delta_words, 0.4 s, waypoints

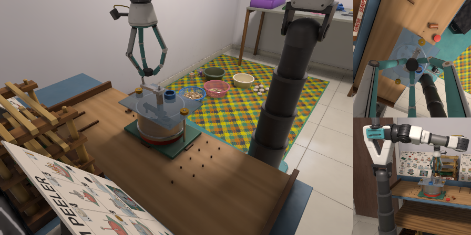R -100 310 662, -1 100 0, 64 1 77, 29, tips 0 -21 198, 18 11 198, -19 11 199. Base. Camera 567, -1 60 80, 100 2 0

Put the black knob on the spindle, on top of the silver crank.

R right 50 down 14 near 14 ccw 36 tipright 1 close 14t500516495i479487491m522487491 B500500500
